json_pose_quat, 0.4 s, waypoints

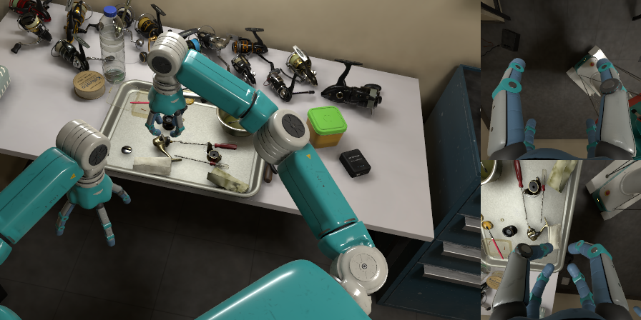R 600 -154 192, -1 -1 -100, -14 99 -1, 35, tips 0 -25 123, 24 0 123, 0 24 123, -24 0 123. L 474 91 178, -1 0 -100, 0 -100 0, 126, tips 0 73 123, 73 0 123, 0 -73 123, -73 0 123. Camera -105 295 1097, 45 -46 -77, -58 -80 13
{"right": {"position": [0.600, -0.154, 0.192], "rotation": [0.003, 0.068, -0.998, 0.006], "gripper": 0.035, "thumb": [0.000, -0.025, 0.123], "index": [0.024, 0.000, 0.123], "middle": [0.000, 0.024, 0.123], "ring": [-0.024, 0.000, 0.123]}, "left": {"position": [0.474, 0.091, 0.178], "rotation": [0.002, -1.000, 0.000, 0.005], "gripper": 0.126, "thumb": [0.000, 0.073, 0.123], "index": [0.073, 0.000, 0.123], "middle": [0.000, -0.073, 0.123], "ring": [-0.073, 0.000, 0.123]}}

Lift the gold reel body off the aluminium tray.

{"right": {"position": [0.606, -0.150, 0.107], "rotation": [0.002, 0.068, -0.998, 0.005], "gripper": 0.036}, "left": {"position": [0.472, 0.090, 0.099], "rotation": [-0.001, -1.000, 0.000, 0.002]}}
